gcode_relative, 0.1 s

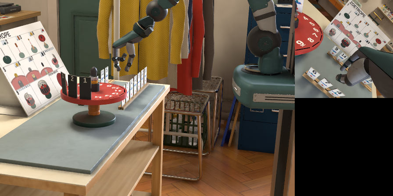R 547 -24 145, 1 4 -100, 99 -14 0, 5, tips 15 32 124, 16 61 126, 7 44 74. Camera 363 1689 541, 5 -96 -28, -100 -6 2

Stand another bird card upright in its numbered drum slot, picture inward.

G91 G1 X-7.2 Y-12.3 Z-8.3 A0.2 B-0.1 C-1.7 S5.0
